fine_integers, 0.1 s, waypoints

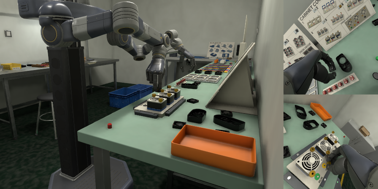R 433 22 60, 1 0 -100, 20 -98 0, 6, tips 15 35 125, 24 56 126, 6 56 126, -10 42 57, -22 41 52. L 453 404 99, 0 0 -100, -100 0 0, 24, tips 15 -27 124, 23 -66 125, 6 -67 126, -10 -40 66, -22 -39 59. Base. Camera 775 -791 267, -45 85 -26, 88 47 0
43259,2199,5965,31259,3080,81,576,1464,3530,12477,2395,5577,12586,631,5634,12563,-996,4248,5714,-2166,4119,5234,45292,40443,9898,-22143,22248,50,2421,1511,-2716,12428,2338,-6596,12527,646,-6678,12554,-979,-4022,6600,-2159,-3869,5942,0,0,0

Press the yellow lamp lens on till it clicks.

43218,2260,4802,31356,2400,-53,0,1571,4436,12223,2302,5041,12405,606,5229,12361,-1006,4272,5699,-2129,4063,5290,45291,40453,9906,-22145,22248,44,2405,1568,-2802,12440,2432,-6602,12527,648,-6671,12557,-986,-4038,6541,-2114,-3876,5866,20,-31,1
